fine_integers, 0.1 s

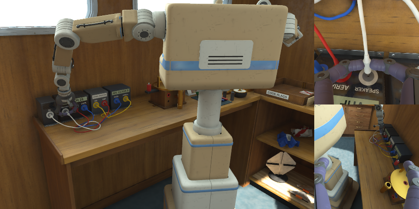R 319 -117 451, -26 86 -44, 93 34 11, 126, tips 0 -74 146, 0 74 147. L 283 664 48, 36 6 -93, -50 85 -14, 6, tips 0 12 129, 0 -10 130. Base. Camera -967 343 562, 93 -11 -35, -11 -99 2
31902,-11651,45104,-11647,-17955,-8602,12610,0,-7438,14612,0,7362,14674,28292,66369,4760,-7594,26641,-599,575,0,1212,12880,0,-1022,12968,0,0,0

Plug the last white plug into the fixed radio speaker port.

31877,-11655,45107,-11643,-17952,-8606,12610,0,-7436,14613,0,7361,14675,28799,66617,4768,-7591,26639,-586,0,0,410,12381,0,379,12066,0,0,0
